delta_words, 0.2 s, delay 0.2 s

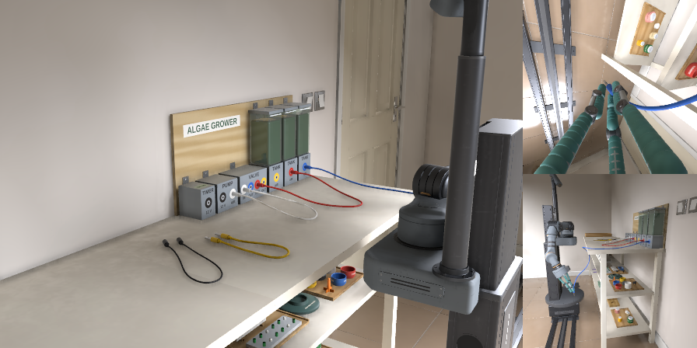R 670 869 1812, -34 88 34, -91 -22 -34, 16. Base. Camera 1414, 0 24 97, 100 1 0

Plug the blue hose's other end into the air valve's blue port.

R up 29 tipaway 0 close 16 B500500500
